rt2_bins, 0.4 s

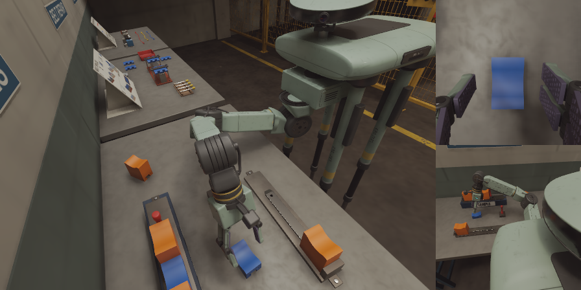R 654 367 86, -5 35 -94, 99 14 0, 70. Base. Camera 766 583 598, -25 -73 -64, -91 40 -9

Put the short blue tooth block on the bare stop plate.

0 127 128 93 128 128 128 107 128 128 128
